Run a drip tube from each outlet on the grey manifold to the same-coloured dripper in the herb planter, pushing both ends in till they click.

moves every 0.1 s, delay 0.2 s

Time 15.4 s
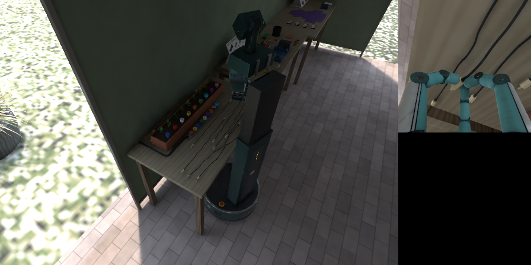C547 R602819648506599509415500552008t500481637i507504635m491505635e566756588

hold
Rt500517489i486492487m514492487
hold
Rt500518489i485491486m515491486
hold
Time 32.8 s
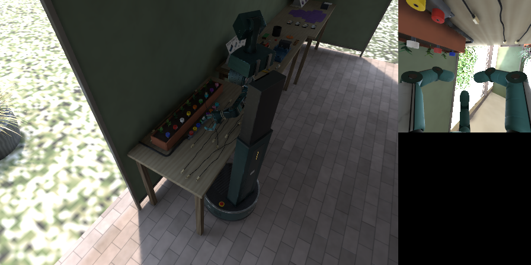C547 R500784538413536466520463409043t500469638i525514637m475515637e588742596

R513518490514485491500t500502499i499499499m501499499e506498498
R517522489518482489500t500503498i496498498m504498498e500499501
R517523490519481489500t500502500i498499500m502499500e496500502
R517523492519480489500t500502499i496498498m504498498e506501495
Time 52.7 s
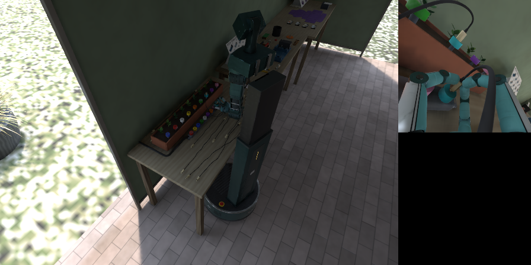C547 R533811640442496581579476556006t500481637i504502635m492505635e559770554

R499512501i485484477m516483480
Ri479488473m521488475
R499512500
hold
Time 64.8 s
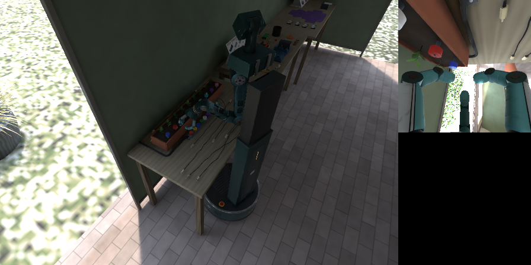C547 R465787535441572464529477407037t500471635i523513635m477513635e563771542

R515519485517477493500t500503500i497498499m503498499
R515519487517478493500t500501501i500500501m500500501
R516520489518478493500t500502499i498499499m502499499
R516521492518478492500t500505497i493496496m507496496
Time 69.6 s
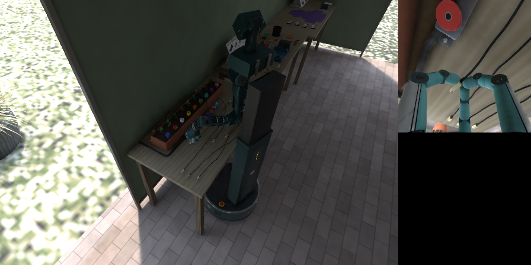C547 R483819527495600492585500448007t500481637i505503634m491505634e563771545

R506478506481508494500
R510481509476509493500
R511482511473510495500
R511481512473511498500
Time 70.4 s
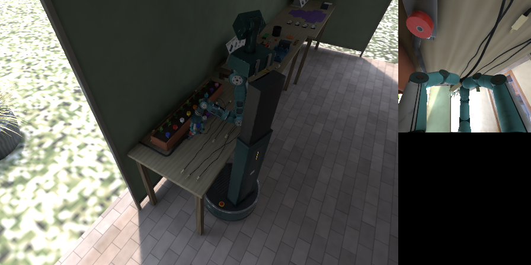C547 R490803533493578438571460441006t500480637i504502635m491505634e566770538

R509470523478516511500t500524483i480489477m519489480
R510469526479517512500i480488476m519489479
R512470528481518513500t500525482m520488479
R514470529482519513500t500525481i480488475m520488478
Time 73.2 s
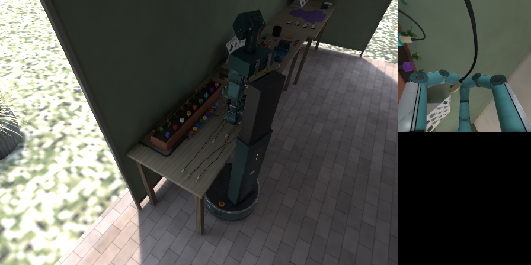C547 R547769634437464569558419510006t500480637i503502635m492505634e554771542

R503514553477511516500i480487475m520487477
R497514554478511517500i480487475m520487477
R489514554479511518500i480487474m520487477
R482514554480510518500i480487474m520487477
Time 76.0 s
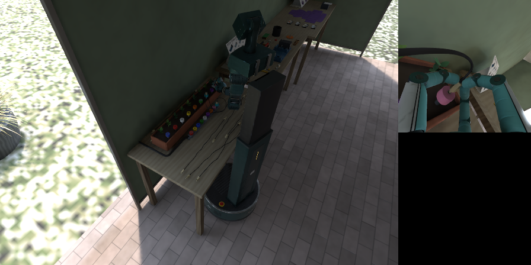C547 R535791686476498597594474523006t500480637i503502635m492505634e558765572

R500515499t500523484i484488480m516487482
R500516500t500525481i482487476m518486478
R500517500t500526480i481486475m519486477
R500515500i481486475m519485477
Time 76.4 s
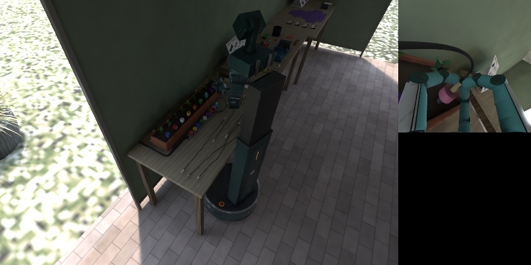C547 R535793686476497597594474522006t500480637i504502635m492505634e558765574

Rt500526481i479488474
hold
hold
R500508500
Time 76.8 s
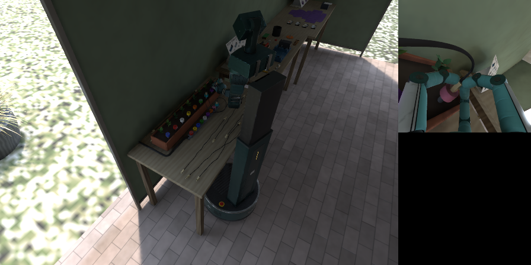C547 R535794686476496597594475522006t500480637i504502635m492505634e558764576

R500503500t500520486i483490481m517490483
R500502499t500507496i493496494m506496495
Rt500499500i501500500m499500500
R500500497t500499500
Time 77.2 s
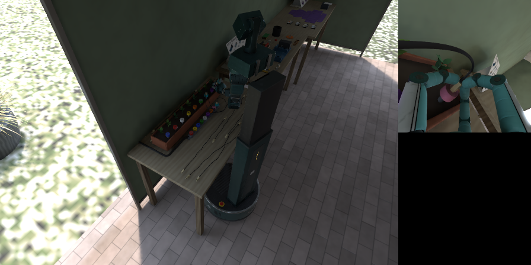C547 R535794686476498597594475523006t500480637i504502635m492505634e558765574

R501499496t500499500i502501500m498501500
R500499497500500500500t500498499i502501499m498501499
Rt500495499i506504499m494503500
Rt500495499i515509500m492505501
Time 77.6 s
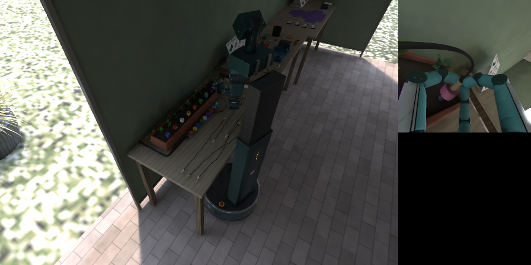C547 R535794685476499597594474523010t500478638i506503636m490506635e558765573

Rt500498499m493504502
Rt500502500i508505502m495503502
Rt500505500
hold
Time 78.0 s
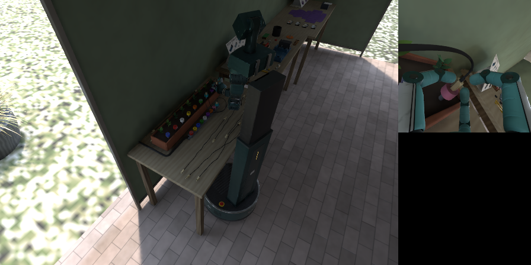C547 R535793685476499597594474523029t500473636i518511635m483510635e558766572

hold
R502498495t500498500i502501500m498501500
R503495490m497502500
R504492485t500495500i504502500m495503500
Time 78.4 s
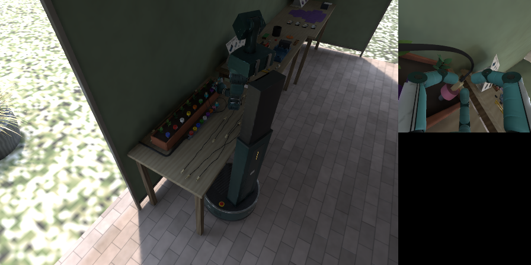C547 R535793685476499597594474523027t500478637i519511637m481511636e558766572

R504490482t500498500i502501500m498501500
R505489479t500494500i506503500m494503500
R506488477t500499500i502501500m499501500
R506485475t500494501i506503501m494503501
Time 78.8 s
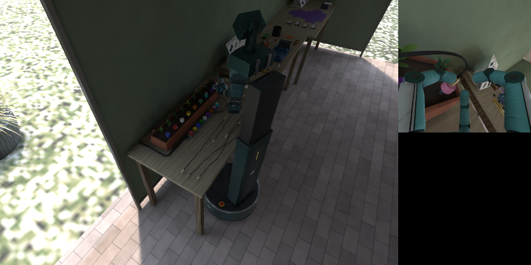C547 R537790678476499597594474523036t500474637i522513637m477513636e557768565

R506482471t500493504i507504505m493504505
R505478463499499497500
R504475455498497492500m496502504
R503477448496494487500t500499501
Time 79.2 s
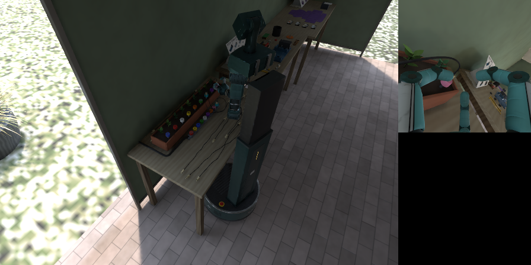C547 R539783667476499597594474523051t500466639i529517639m471517639e556771553

R502483444494492482500
R502493442492491478500
R502503442491490476500
R502513444491489475500
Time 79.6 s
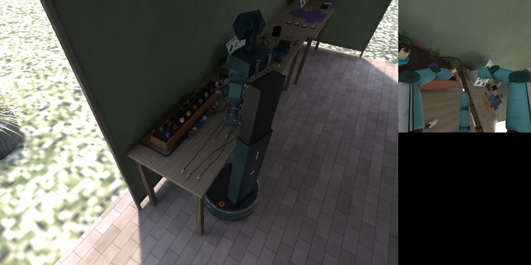C547 R540775644469513594584457534056t500465641i531518642m468518642e552771536

R503520446491489475500
R504526448491489474500
R506530449490489474500
R507534451490489475500
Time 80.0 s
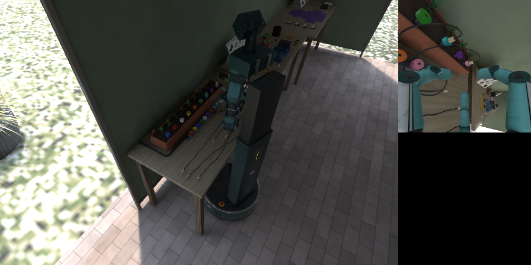C547 R541782621465537586559437551056t500465641i531518642m468518642e546769524

R509536452491490476500t500502498i497498496m503499496
R510539453491490477500t500503497i497498499m503499499
R510540455491491478500t500508496i490494497m510494497
R510539458493492481500t500503497i497498497m503498497
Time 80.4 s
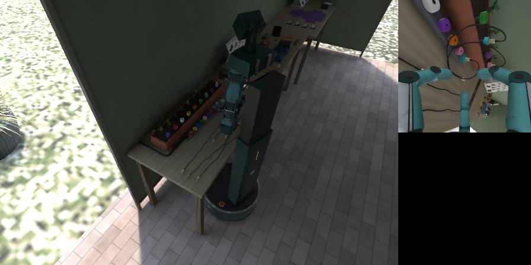C547 R544797600470560574526430567052t500466640i530517640m470517640e540765512

R510536463494494485500t500504499m503498497
R508529472496497491500t500504500i499499498m501500498
R504520482t500501500i497498499m503498499
R502511491
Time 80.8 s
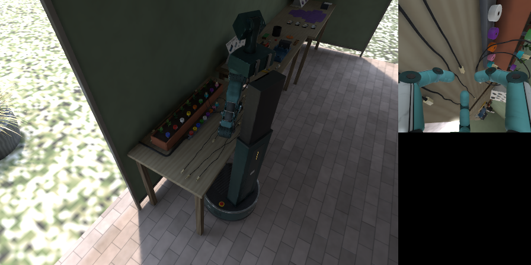C547 R548813583479573565502434575042t500471637i525515637m475514637e537758498

Rt500503499i498499499m503498499
Rt500508497i494496496m507496496
Rt500502500i499500500m501500500
Rt500501499i497498499m504498498
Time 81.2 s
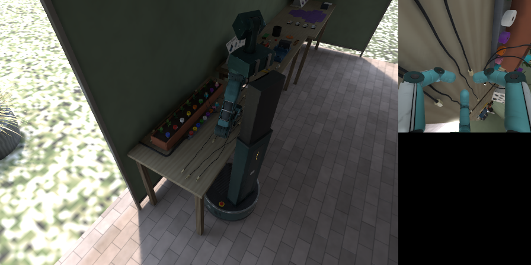C547 R549817580480573565501434575035t500474636i522513636m478513636e531755497

Rt500497502i502501503m497502502
R500498500i502501502
R500491500t500499501e500492500
R500483500e500483500
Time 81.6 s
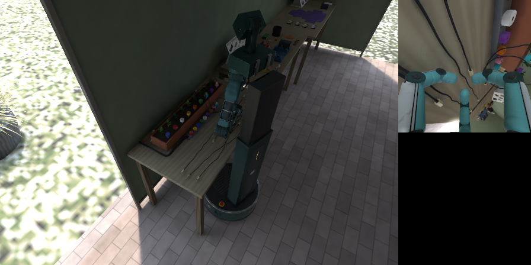C547 R549817580480574565501434575030t500476636i520512636m480511635e532755497

R500476500e500477500
R500473500e500477500
R500474500e500478500
R500478500e500479500
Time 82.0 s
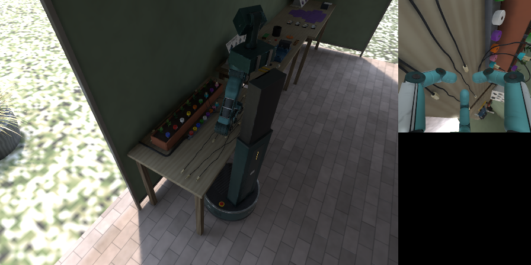C547 R549809580480574565501434575033t500475636i522512637m478513636e532750497

R500481500e500479500
R500485500e500479501
R500493500500499500500e500487501
hold
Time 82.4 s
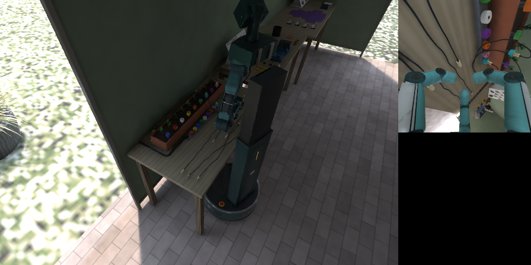C547 R549799580480574565501434575034t500475636i522512637m478513636e532741497

hold
hold
hold
R503509508499494499500
R506518518498487498500
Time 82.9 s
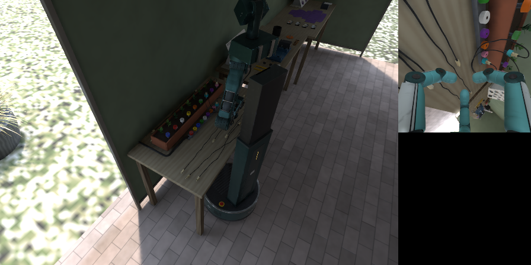C547 R549799580480574565500434575034t500475636i522512637m478513636e532737497

R508517533498481495500
R505511542499476493500
R496502547499474490500
R485496545499475488500
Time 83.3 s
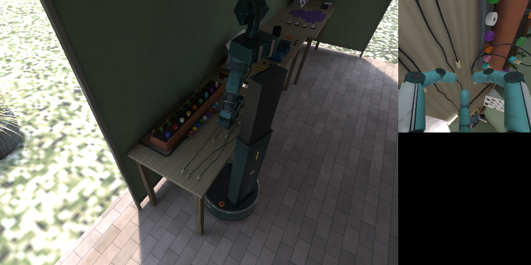C547 R551804586472576559486436575034t500475636i522512637m478513636e538744505

R473497538499476486500
R466502530498477485500
R466509521497479485500
R470514515495482486500
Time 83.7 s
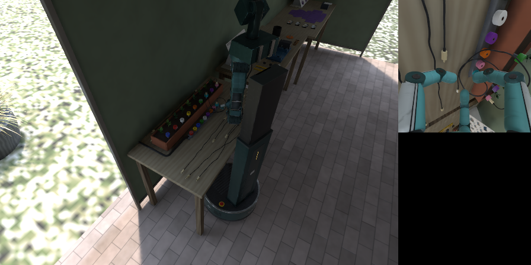C547 R546804604466582546449442564034t500475636i522512637m478513636e553751523

R480517508495486490500
R488517504496490493500
R495511501
R498503500500498499500
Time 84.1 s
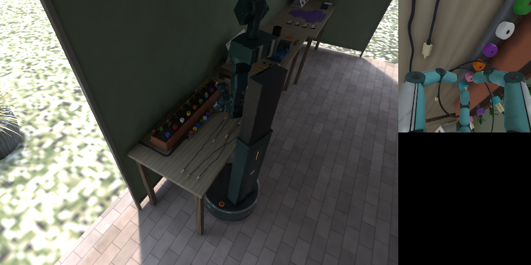C547 R534810611472590532424459551034t500475636i522512637m478513636e555753538

R500500499
hold
R501498500
R501489500
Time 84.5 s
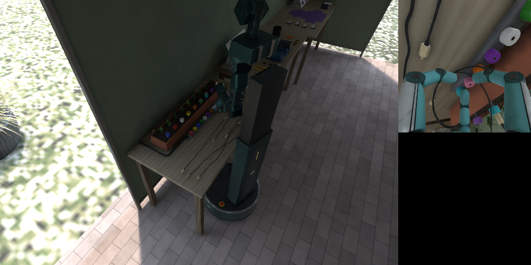C547 R532813611474592530421462547034t500475636i522512637m478513636e554753540

R502478499502500500500
R505467497508499501500
R510461493514497501500
R515461489515497500500
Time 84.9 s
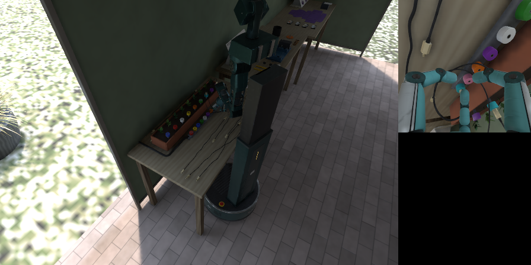C547 R533808611473591531421461547034t500475636i522512637m478513636e555753539

R517466486513498499500
R515475487509500499500
R511483490506501499500
R506492495
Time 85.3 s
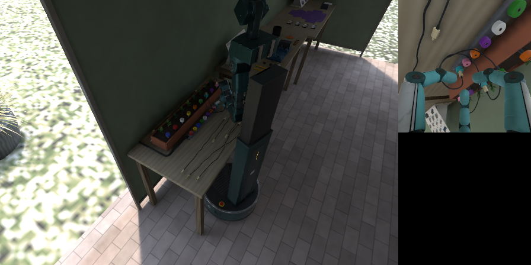C547 R538792607472584546419453536034t500475636i522512637m478513636e559752526

R502498499
hold
hold
hold
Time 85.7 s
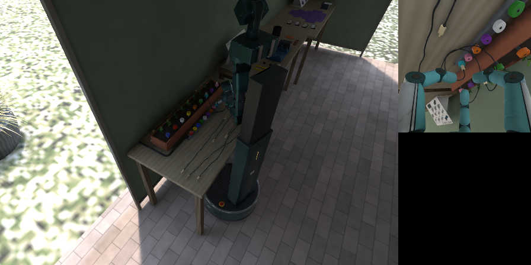C547 R541788605473582551419452534034t500475636i522512637m478513636e560750520

R500504500e500505500
R500512500e500513500
R500521500e500520500
R500526500e500522499
R500527500e501522499
